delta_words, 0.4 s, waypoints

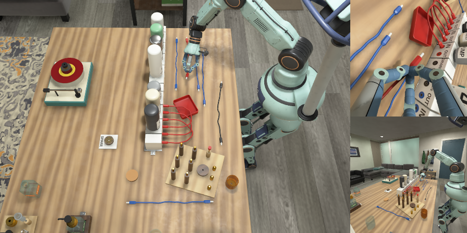R 68 1375 1086, -19 73 -65, -93 -35 -12, 0, tips 0 -6 145, 4 4 142, -7 7 146. Base. Camera 1469, 0 87 50, 100 0 0

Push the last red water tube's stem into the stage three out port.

R right 65 up 143 near 1 tipnear 13 cw 1 tipleft 4t500512493i494494496m515488488 B500500500
